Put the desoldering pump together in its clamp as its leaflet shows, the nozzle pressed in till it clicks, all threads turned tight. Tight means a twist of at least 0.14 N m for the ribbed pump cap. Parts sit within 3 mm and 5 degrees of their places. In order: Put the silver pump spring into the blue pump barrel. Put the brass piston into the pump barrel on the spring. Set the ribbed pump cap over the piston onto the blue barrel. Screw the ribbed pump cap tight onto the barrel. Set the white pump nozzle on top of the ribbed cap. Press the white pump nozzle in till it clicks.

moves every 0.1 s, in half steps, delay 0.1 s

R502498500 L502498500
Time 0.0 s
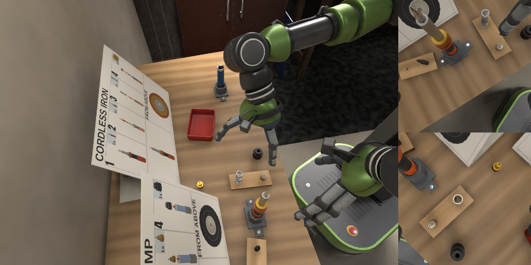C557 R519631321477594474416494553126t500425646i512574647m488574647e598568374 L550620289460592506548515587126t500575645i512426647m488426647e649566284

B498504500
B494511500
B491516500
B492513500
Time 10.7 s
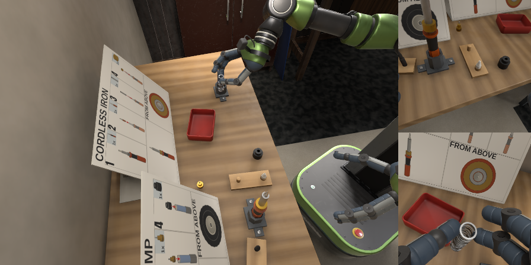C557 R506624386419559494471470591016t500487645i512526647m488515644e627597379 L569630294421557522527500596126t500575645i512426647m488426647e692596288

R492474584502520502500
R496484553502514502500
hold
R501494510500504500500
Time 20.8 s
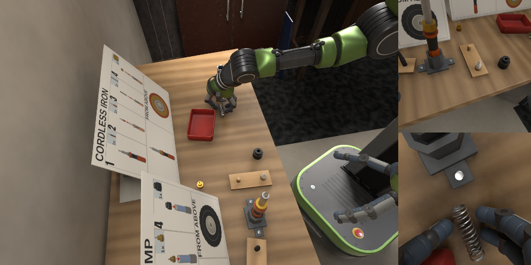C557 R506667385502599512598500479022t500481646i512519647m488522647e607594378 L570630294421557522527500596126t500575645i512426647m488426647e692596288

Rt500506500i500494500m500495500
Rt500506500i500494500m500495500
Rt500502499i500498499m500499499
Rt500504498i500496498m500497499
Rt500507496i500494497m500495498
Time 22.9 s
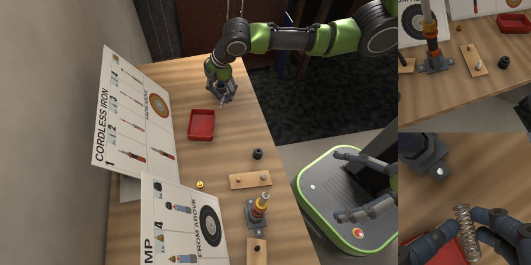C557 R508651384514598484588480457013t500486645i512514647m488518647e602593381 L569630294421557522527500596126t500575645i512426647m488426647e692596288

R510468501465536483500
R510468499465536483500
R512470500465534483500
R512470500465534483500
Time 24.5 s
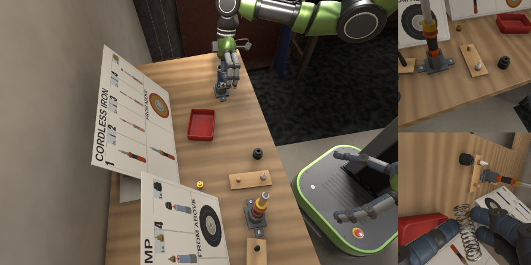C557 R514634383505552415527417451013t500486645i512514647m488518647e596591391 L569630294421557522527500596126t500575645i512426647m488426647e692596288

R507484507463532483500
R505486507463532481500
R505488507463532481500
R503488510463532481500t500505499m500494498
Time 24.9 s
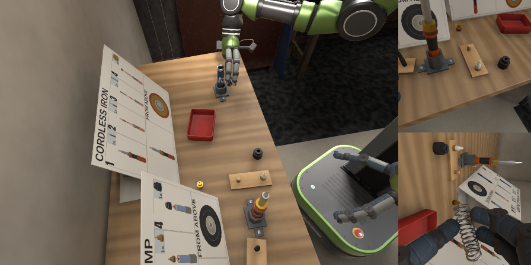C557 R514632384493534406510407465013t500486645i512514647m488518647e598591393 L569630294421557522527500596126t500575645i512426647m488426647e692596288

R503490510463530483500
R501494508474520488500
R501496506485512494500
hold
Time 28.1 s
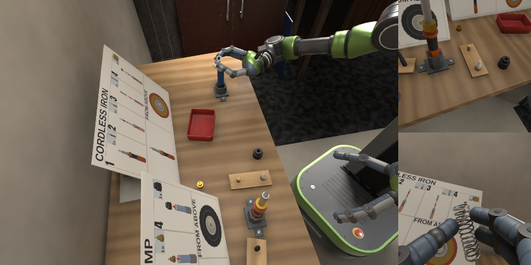C557 R507626400406469485494472596013t500485646i512514647m488517646e620596384 L569630294421557522527500596126t500575645i512426647m488426647e692596288

R496494515457528484500
R496496515457528484500t500507497m500496498
R498496512459526484500
R498496512461524486500
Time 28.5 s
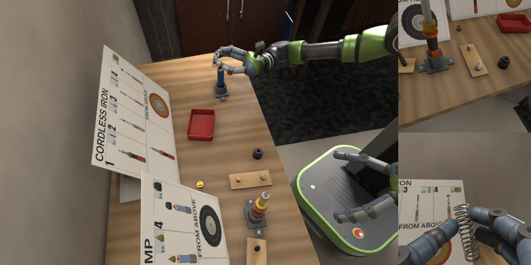C557 R506626403403477506508495600013t500486646i512514647m488518646e626597380 L569630294421557522527500596126t500575645i512426647m488426647e692596288

R498496510468520487500
R499496510474516490500
R501496506
hold
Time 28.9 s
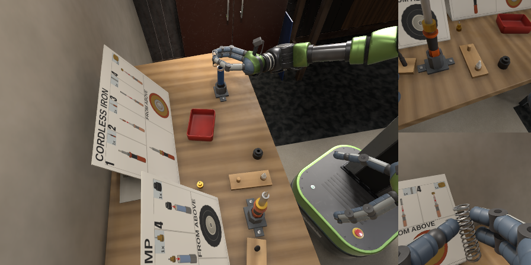C557 R505626405403487520519512597013t500486645i512514647m488518646e632596377 L569630294421557522527500596126t500575645i512426647m488426647e692596288

hold
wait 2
R510500502
R519504505498500500500
R526506508
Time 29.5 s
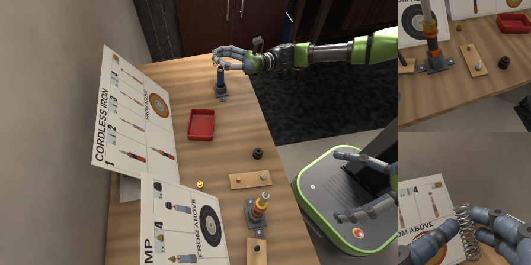C557 R505626405403487521520513597013t500486645i512514647m488518646e632596377 L569630294421557522527500596126t500575645i512426647m488426647e692596288

R528508510
R524510509498500502500
R517512508
R511512504
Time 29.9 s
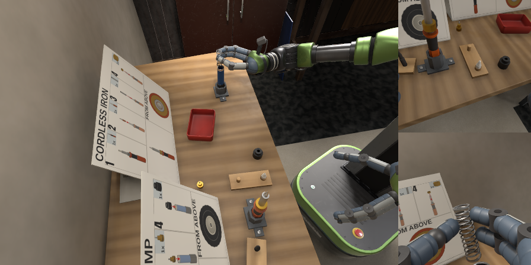C557 R509627406403488521520514597013t500486645i512514647m488518646e634596376 L569630294421557522527500596126t500575645i512426647m488426647e692596288

R507510503
R504512501
R502512502
R502512500
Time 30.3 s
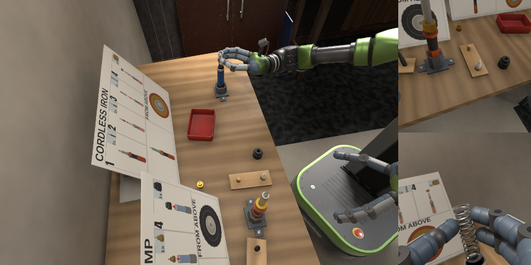C557 R510630407403487521520514597013t500486645i512514647m488518646e633596376 L569630294421557522527500596126t500575645i512426647m488426647e692596288

R502514500
R502518500
R502520500
hold
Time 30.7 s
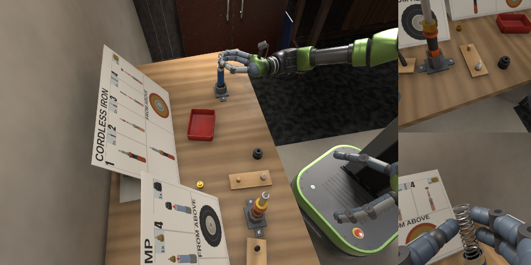C557 R510632407403487521520514597013t500486645i512514647m488518646e632596377 L569630294421557522527500596126t500575645i512426647m488426647e692596288

R502508500
hold
hold
hold
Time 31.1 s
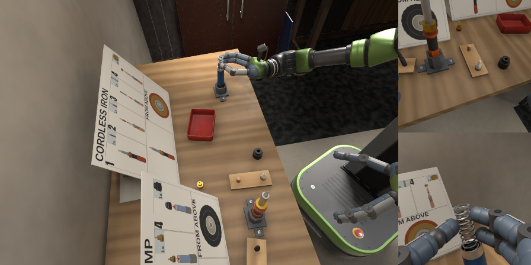C557 R510634407403487521520514597013t500486645i512514647m488518646e631596377 L569630294421557522527500596126t500575645i512426647m488426647e692596288

Rt500504499i500496499m500496499
Rt500502500i500499500m500499500
Rt500499500i500501500m500501500
Rt500498500i500502500m500502500
Rt500497500i500503500m500503500
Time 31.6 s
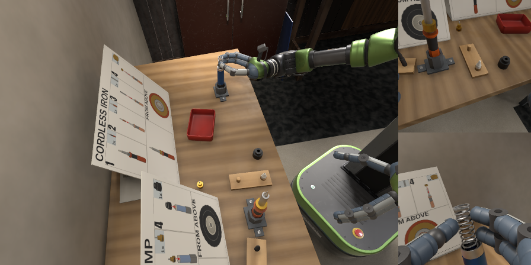C557 R510634407403487521520514597015t500485646i512515647m488519646e631596377 L569630294421557522527500596126t500575645i512426647m488426647e692596288

Rt500496500i500504500m500504500
Rt500487499i500512499m500512500
Rm500509500
Rt500492500i500508500m500504500
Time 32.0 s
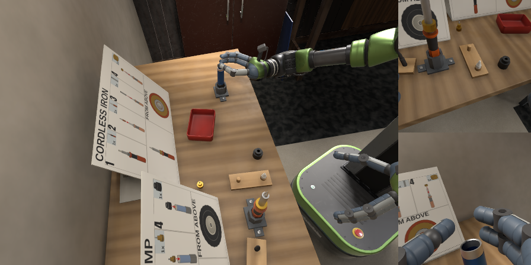C557 R510634407403487521520514597026t500479646i512520647m488524646e631596377 L569630294421557522527500596126t500575645i512426647m488426647e692596288

hold
R502494500
R501478494502498498500
R498464484504494497500
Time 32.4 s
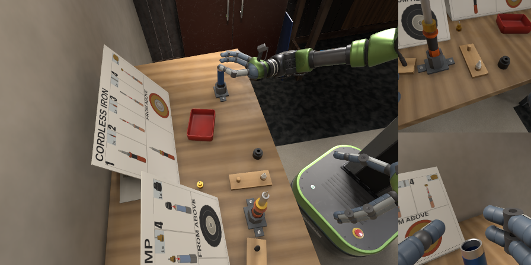C557 R510634407403487521520514597040t500471646i512527647m488528646e631596377 L569630294421557522527500596126t500575645i512426647m488426647e692596288

R490466463511484494500
R485478440519474493500
R480496420525466490500
R478508406528462486500
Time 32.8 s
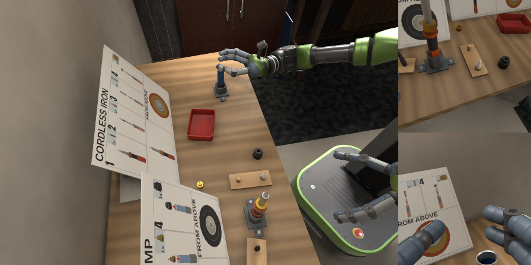C557 R508630400401489512511507599040t500471646i512528647m488528646e633596377 L570630294421557522527500596126t500575645i512426647m488426647e692596288

R479516398530462483500
R482524393530462481500
R483530389529462479500
R485532385531462479500
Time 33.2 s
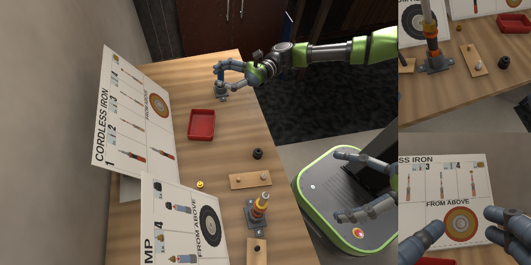C557 R505632386400496493493493600040t500471646i512528647m488528646e632596378 L569630294421557522527500596126t500575645i512426647m488426647e692596288

R487536383531464477500
R486538381531464477500
R486540381531464477500
R486540381531464477500
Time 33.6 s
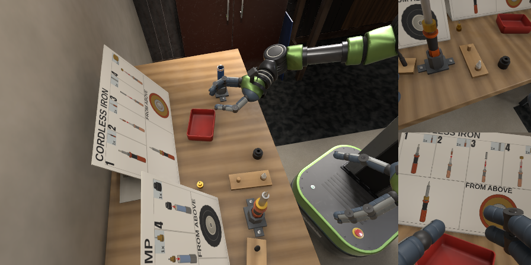C557 R502638367404511474472479594040t500471646i512528647m488528646e629596379 L569630294421557522527500596126t500575645i512426647m488426647e692596288

R486540379531464475500
R488542378531466475500
R488542376531466475500
R488542378531466475500
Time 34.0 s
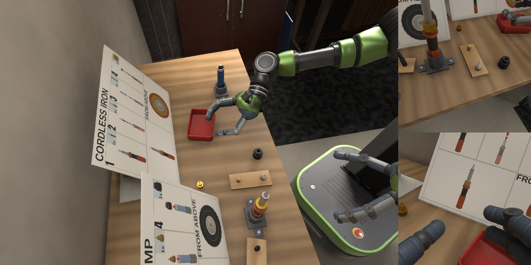C557 R500646347413528459452468582040t500471646i512528647m488528646e622596380 L569630294421557522527500596126t500575645i512426647m488426647e692596288

R489540382531468477500
R489538388529470477500
R492530406524474482500
R493522426518480485500
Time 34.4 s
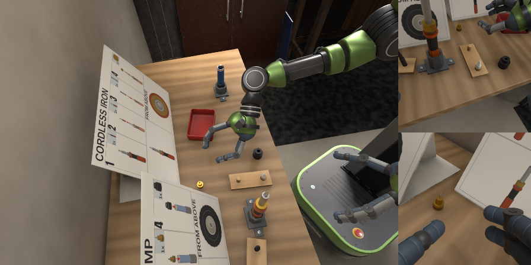C557 R498653328426546452434463566040t500471646i512528647m488528646e610595377 L569630294421557522527500596126t500575645i512426647m488426647e692596288

R497512454513486490500
hold
R503502491
hold
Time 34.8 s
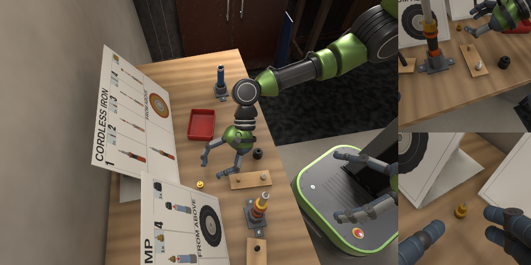C557 R497656318433555449426462556040t500471646i512528647m488528646e602593374 L569630294421557522527500596126t500575645i512426647m488426647e692596288

hold
hold
R488508490t500505500i500495500m500495500
R475518480
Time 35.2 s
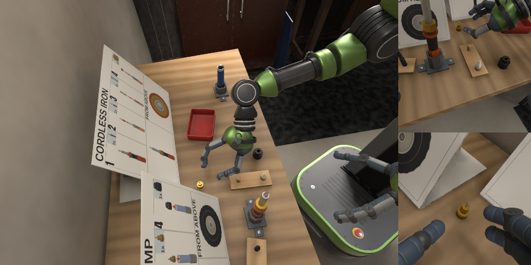C557 R497657318434555449426463556038t500472646i512527647m488527646e601593374 L570630294421557522527500596126t500575645i512426647m488426647e692596288

R461528469t500501500i500499500m500499500
R456532464t500504499i500497499m500498500
R458532466t500501500i500499500
R465528471
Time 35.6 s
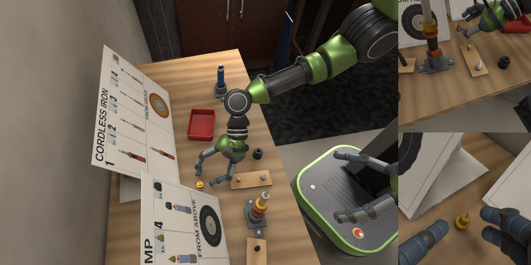C557 R491661313434555449426463556031t500476645i512523646m488524646e594590371 L569630294421557522527500596126t500575645i512426647m488426647e692596288

R477516481
hold
hold
R502500500
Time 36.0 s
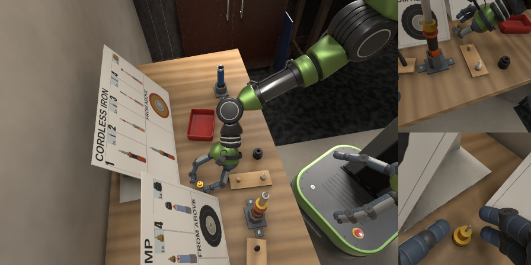C557 R487664310434555449426463556030t500476646i512523647m488523646e585586368 L569630294421557522527500596126t500575645i512426647m488426647e692596288

hold
hold
Rt500504501m500497501
Rt500507499m500493498
Rt500508498
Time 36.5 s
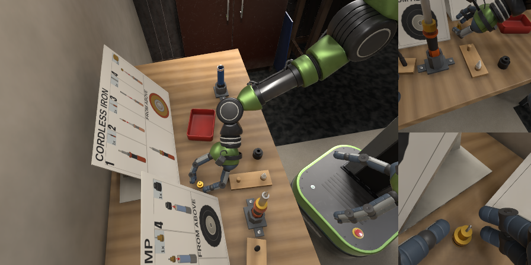C557 R487664310434555449426463556029t500477646i512523647m488523647e585586368 L569630294421557522527500596126t500575645i512426647m488426647e692596288

Rt500508498m500493498
Rt500507498m500494498
Rt500506499m500494498
Rt500506499m500494498
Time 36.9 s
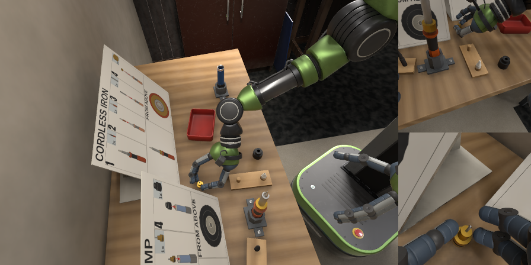C557 R487664310434555449426463556014t500487644i512523647m488514644e585586368 L569630294421557522527500596126t500575645i512426647m488426647e692596288

Rt500506499m500494498
Rt500506498m500494497
hold
hold
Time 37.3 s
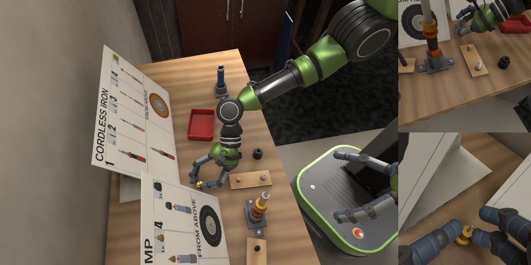C557 R487664310434555449426463556011t500490644i512523647m488512643e585586368 L569630294421557522527500596126t500575645i512426647m488426647e692596288

R503476510500502500500
R506458523500504500500
R511448557498512500500
R518446590498518500500
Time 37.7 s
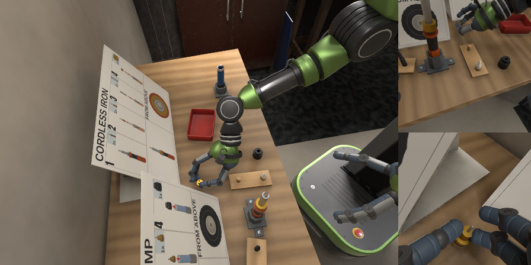C557 R487661312433555450427463557010t500490644i512523647m488512643e590588370 L569630294421557522527500596126t500575645i512426647m488426647e692596288

R524450618498524500500
R526450632500528502500
R527450638500530502500
R527450638500530500500
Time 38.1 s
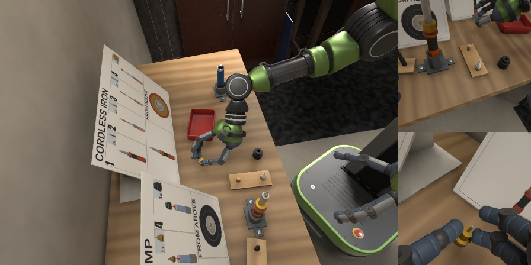C557 R490654328428555457433463565010t500490644i512523647m488512643e600592375 L570630294421557522527500596126t500575645i512426647m488426647e692596288

R529450639500530500500
R529450639500530500500
R529450639500530500500
R529450637500530500500
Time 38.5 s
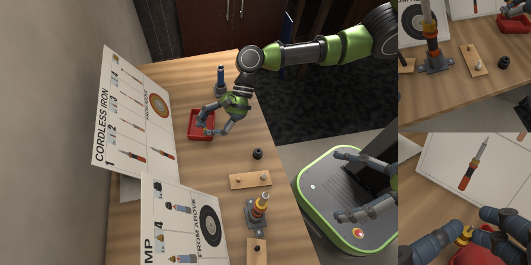C557 R494647350422555469444463575010t500490644i512523647m488512643e612595379 L569630294421557522527500596126t500575645i512426647m488426647e692596288

R529450637500532500500
R529450637500532500500
R529450637502532500500
R527450638502530500500
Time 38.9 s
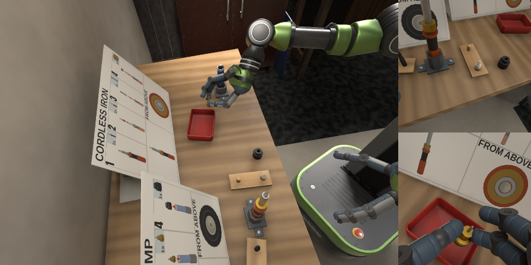C557 R498639373419555482457464583010t500490644i512523647m488512643e620596381 L569630294421557522527500596126t500575645i512426647m488426647e692596288

R528452633502530500500
R525454626502528502500
R522460606502524502500
R518468582502520500500
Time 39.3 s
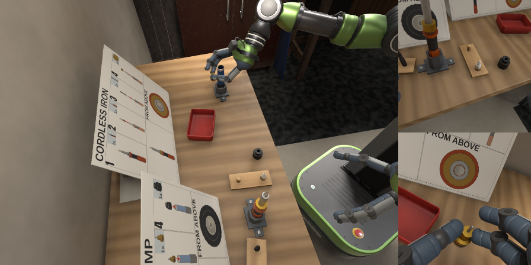C557 R501631394417556496471463588010t500490644i512523647m488512643e623596381 L569630294421557522527500596126t500575645i512426647m488426647e692596288

R512480551
R508488527
R503494510
hold
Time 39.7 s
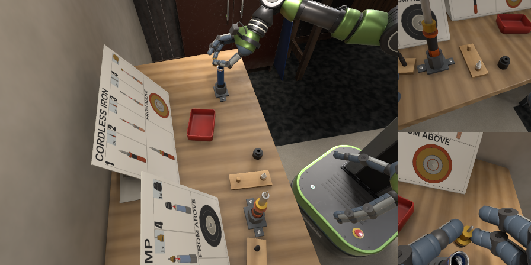C557 R503628405417556503479463590010t500490644i512523647m488512643e623596381 L569630294421557522527500596126t500575645i512426647m488426647e692596288

hold
hold
R510500501503500504500
R519504503
R527508504505500505500
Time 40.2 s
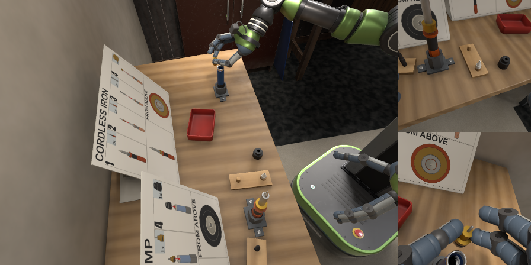C557 R503628405417556504479462590010t500490644i512523647m488512643e623596381 L569630294421557522527500596126t500575645i512426647m488426647e692596288

R527510504505500505500
R523512503505500505500
R516512502505500505500
R512512500
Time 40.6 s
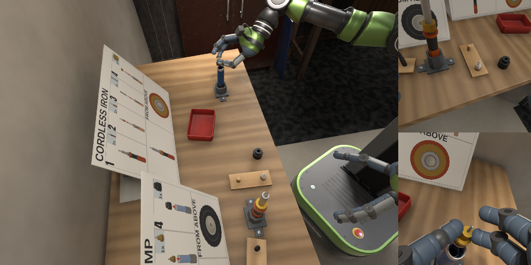C557 R507629406415553505480460589010t500490644i512523647m488512643e627597379 L569630294421557522527500596126t500575645i512426647m488426647e692596288

R508512501
R504510501
R504512501
R502512500
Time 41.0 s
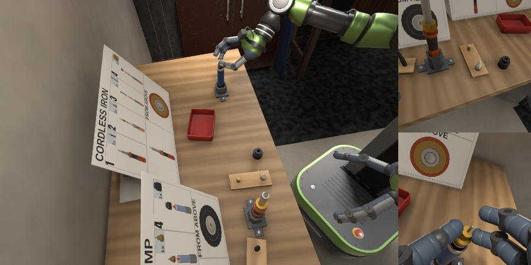C557 R508631406415552506481458589010t500490644i512523647m488512643e629597379 L569630294421557522527500596126t500575645i512426647m488426647e692596288

R502514500
R502514500
R502512500
R502508500
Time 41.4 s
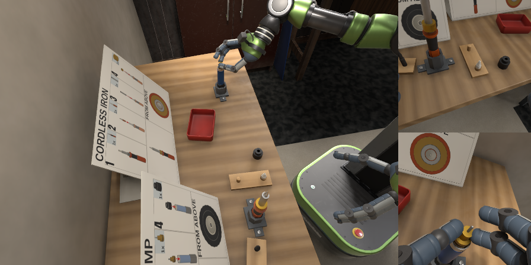C557 R508634406415552506481458589010t500490644i512523647m488512643e629597379 L569630294421557522527500596126t500575645i512426647m488426647e692596288

hold
hold
hold
Rt500503499m500496498
Rt500501499m500498499
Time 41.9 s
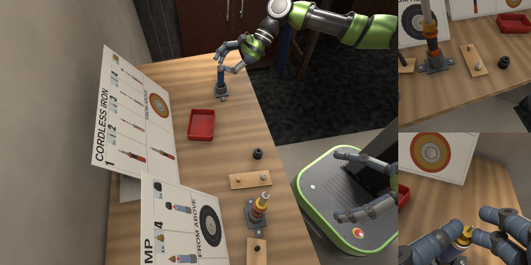C557 R508635406415552506481458589010t500490644i512523647m488512643e628597379 L569630294421557522527500596126t500575645i512426647m488426647e692596288

Rt500499500i500501500m500501500
Rt500498500i500503500m500502500
Rt500497500i500504500m500503500
Rt500496500i500505500m500504500
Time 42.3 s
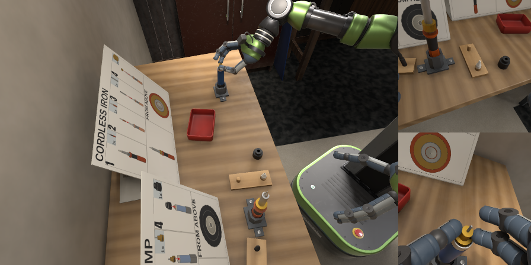C557 R508635406415552506481458589013t500489644i512524647m488514643e628597379 L569630294421557522527500596126t500575645i512426647m488426647e692596288

Rt500483501i500511500m500514502
Rt500483502i500508500m500514503
Rt500486501i500503500
Ri500498500
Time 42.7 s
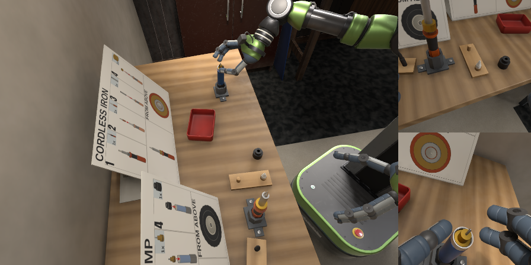C557 R508635406415552506481458589040t500473645i512533647m488527645e628597379 L569630294421557522527500596126t500575645i512426647m488426647e692596288

Rt500497500m500503501
hold
R504494499t500499500
R504476497500500498500
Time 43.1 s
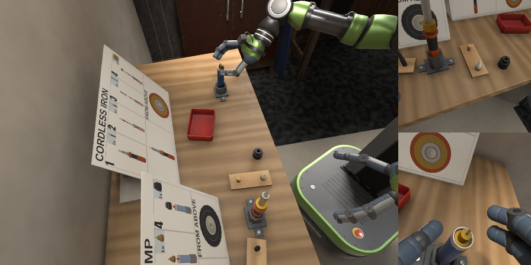C557 R508635406415552506481458589045t500469645i512531647m488530647e629597379 L569630294421557522527500596126t500575645i512426647m488426647e692596288

R508456489499500496500
R518456461500500484500
R532470429498502472500
R540490399496502460500
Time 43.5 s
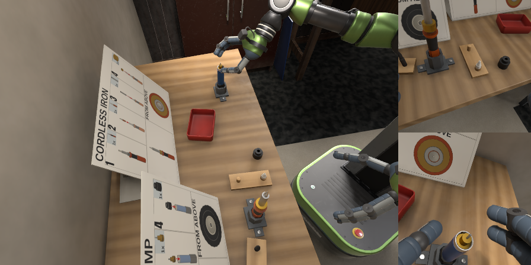C557 R509630403417556506479459589045t500468645i512531647m488531647e629596378 L569630294421557522527500596126t500575645i512426647m488426647e692596288

R545508384495502454500
R545520380495502450500
R544530378495502450500
R543536378495502450500
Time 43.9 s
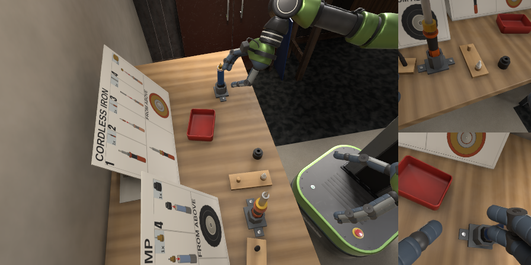C557 R516632385434575506471467590045t500468645i512531647m488531647e631596378 L569630294421557522527500596126t500575645i512426647m488426647e692596288

R543542378494502448500
R543544378494502448500
R543546378492502449500
R541546379492502449500
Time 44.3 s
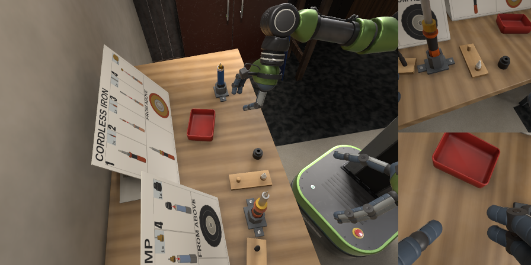C557 R524640363460592504464480591045t500468645i512531647m488531647e626596379 L569630294421557522527500596126t500575645i512426647m488426647e692596288

R541548379492502449500
R539546383493502451500
R536544391495502454500
R531536408496502462500
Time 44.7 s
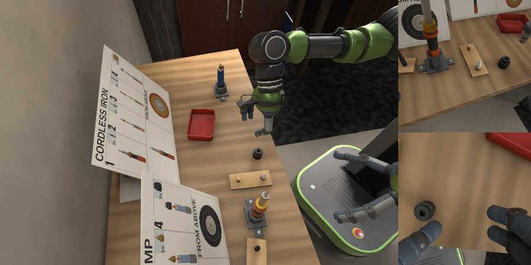C557 R531648345487599502462493592045t500468645i512531647m488531647e616596377 L569630294421557522527500596126t500575645i512426647m488426647e692596288

R526528427496502470500
R518516455497500480500
hold
hold
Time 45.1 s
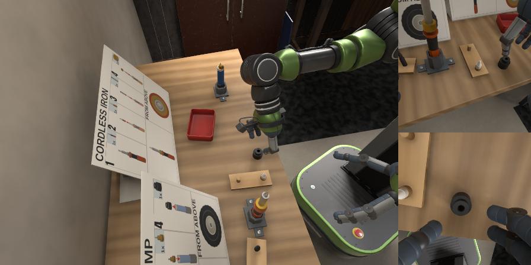C557 R534652336500600501462499592045t500468645i512531647m488531647e611595375 L569630294421557522527500596126t500575645i512426647m488426647e692596288

hold
hold
R500518498t500504500i500496500m500496500
R499538496t500503499i500497499m500497499
R499556496t500503500i500497500m500497500
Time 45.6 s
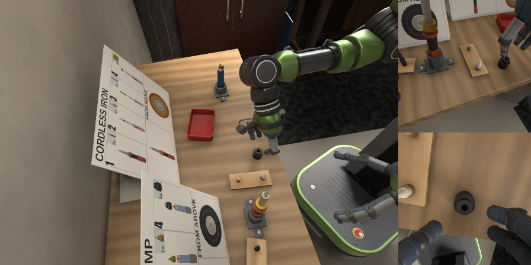C557 R534652335501600500462500592044t500469645i512530647m488530647e610595375 L570630294421557522527500596126t500575645i512426647m488426647e692596288

R499564496t500503500i500497500m500497500
R500562498t500508499i500494499m500494499
R500554498t500502500i500498500m500498500
R502536500t500498500i500501500m500501500
